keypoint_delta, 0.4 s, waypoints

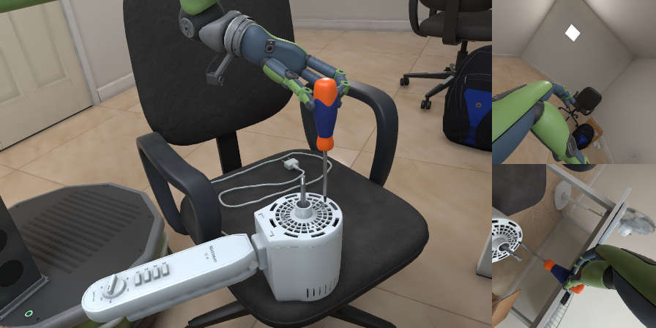R 65 208 520, 25 18 -95, 93 23 29, 20, tips 27 49 145, 24 87 145, 6 82 147. L -294 -27 1282, 96 27 -11, -15 12 -98, 118, tips 15 27 141, 23 -110 144, 6 -110 144. Camera 987, -5 52 86, 100 10 0

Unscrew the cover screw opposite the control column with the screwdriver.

R540505514433504505408497480t500540485i499477496m500484496 L500500500
